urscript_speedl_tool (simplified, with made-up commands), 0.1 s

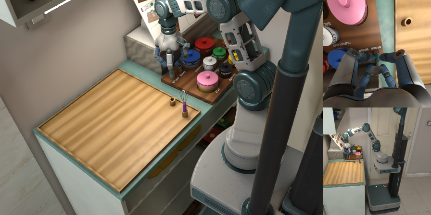R -30 915 1138, 0 100 0, -100 0 6, 28, tips 0 -24 156, 23 0 156, 0 22 156, -23 0 156. Base. Camera 1838, -5 72 70, 100 7 0

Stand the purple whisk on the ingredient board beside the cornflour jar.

speedl(in_tool([0.009, 0.007, -0.210, 0.00, 0.00, 0.00]), a=5)
rq_move(196)
set_thumb([0.000, 0.000, 0.000])
set_index([0.000, 0.000, 0.000])
set_middle([0.000, 0.000, 0.000])
set_ring([0.000, 0.000, 0.000])
set_base([0.000, 0.000, 0.00])
